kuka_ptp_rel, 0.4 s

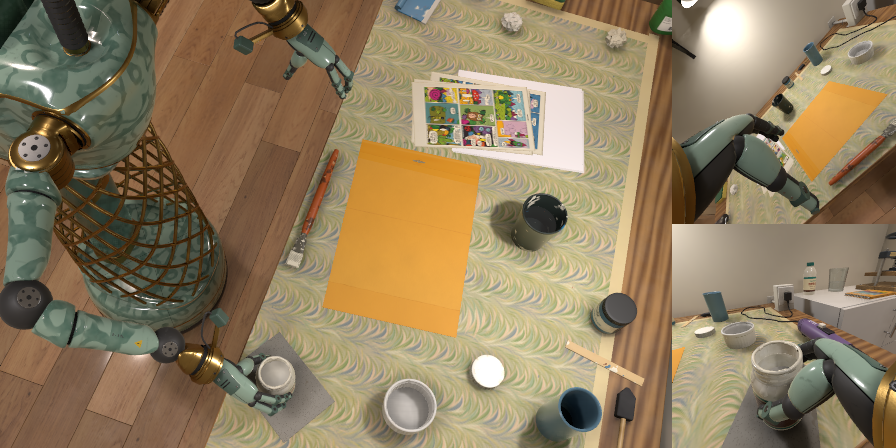R joints 89 73 65 89 -153 -15 133, 514 -343 814, 53 52 -67, 71 -71 0, 59, tips 12 4 104, 18 75 105, 3 76 105. L joints 151 25 56 95 112 66 -121, 429 93 1045, 0 0 -100, -100 0 0, 81, tips 13 10 103, 18 -89 104, 3 -89 105. Torso joints 592. Camera 628 -582 1970, -8 43 -90, 95 31 6

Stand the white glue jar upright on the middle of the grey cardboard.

R: PTP_REL {A1 -0.37, A2 -0.10, A3 0.15, A4 -0.38, A5 -0.21, A6 0.32, A7 0.18}
R: GRIP(63.4)
R: SET_thumb({thumb_x -0.9, thumb_y -21.0, thumb_z 0.8})
R: SET_index({index_x 1.1, index_y 13.5, index_z -0.1})
R: SET_middle({middle_x 0.0, middle_y 10.4, middle_z 0.5})
L: PTP_REL {A1 -0.09, A2 -0.07, A3 -0.01, A4 -0.14, A5 0.00, A6 0.00, A7 -0.05}
